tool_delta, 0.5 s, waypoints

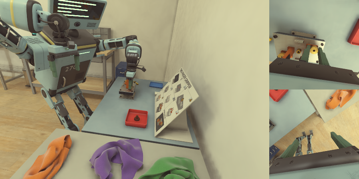R -306 238 632, 0 100 0, -50 0 -87, 110. L -1 428 902, 0 100 0, -18 0 -98, 27. Base. Camera 531, 3 45 89, 100 -7 0

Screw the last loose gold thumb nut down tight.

R500500500 L500500500499499604490
